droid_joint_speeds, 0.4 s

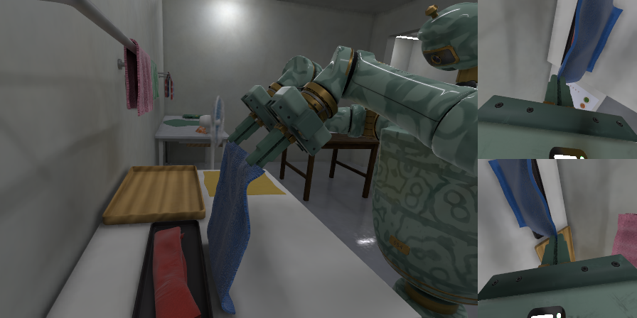R joints 96 27 -66 110 95 -127 24, 572 -104 278, 71 -1 -71, 71 1 71, 3. L joints 101 22 -72 106 95 -124 28, 571 66 274, 70 1 -71, -71 0 -70, 3. Torso joints 296. Base. Camera 694 453 386, -23 -94 -26, -97 22 6

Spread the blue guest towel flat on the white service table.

[-0.03, -0.10, 0.14, -0.23, -0.21, 0.07, -0.28, 0.96, 0.01, -0.08, 0.08, -0.25, -0.17, 0.10, -0.26, 0.95, 0.005, 0.000, 0.000, 0.000]
